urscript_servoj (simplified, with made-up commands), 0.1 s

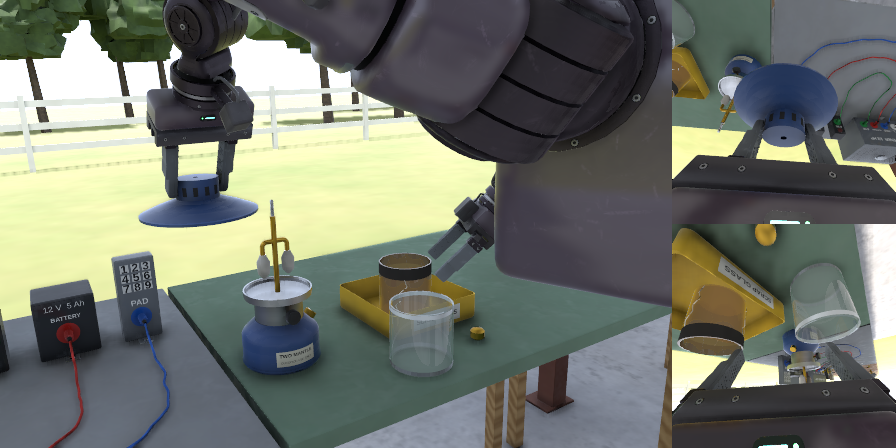R joints 82 109 -115 138 -20 -7 67, 378 -263 150, 58 41 -71, -57 82 1, 110. L joints 125 47 -105 119 -70 3 143, 508 126 341, 45 -17 -88, 36 93 0, 53. Torso joints 825. Base. Camera -54 536 452, 62 -75 -25, -78 -63 -4
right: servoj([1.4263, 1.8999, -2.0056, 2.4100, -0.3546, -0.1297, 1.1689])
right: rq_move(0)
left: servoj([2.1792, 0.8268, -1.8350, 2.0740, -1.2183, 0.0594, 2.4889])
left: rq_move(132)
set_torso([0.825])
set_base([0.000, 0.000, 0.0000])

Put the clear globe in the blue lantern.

right: servoj([1.4086, 1.9030, -1.9680, 2.3975, -0.4157, -0.0066, 1.0725])
left: servoj([2.1803, 0.8274, -1.8341, 2.0749, -1.2190, 0.0600, 2.4895])
left: rq_move(146)
set_base([0.000, 0.000, -0.0005])
